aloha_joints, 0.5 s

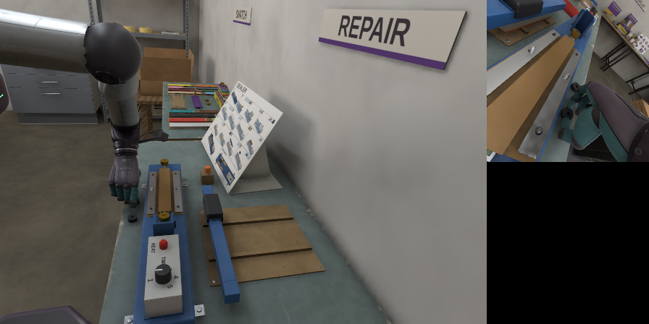R joints 8 95 50 97 81 -88 4, 398 109 4, 0 0 -100, 0 -100 0, 10, tips 17 29 107, 18 62 108, 7 44 69, -10 40 61, -21 40 55. Torso joints 843. Base. Camera 497 -621 511, 25 86 -45, 97 -24 8
[0.142, 1.651, 0.872, 1.700, 1.414, -1.542, 0.070, 0.10, 0.017, 0.029, 0.107, 0.018, 0.062, 0.108, 0.007, 0.044, 0.069, -0.010, 0.040, 0.061, -0.021, 0.040, 0.055, 0.843, 0.000, 0.000, 0.000]

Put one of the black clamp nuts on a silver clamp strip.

[0.174, 1.583, 0.927, 1.771, 1.457, -1.592, 0.067, 0.00, 0.017, 0.034, 0.105, 0.019, 0.055, 0.105, 0.007, 0.044, 0.065, -0.010, 0.040, 0.058, -0.021, 0.041, 0.052, 0.843, 0.000, 0.000, 0.000]
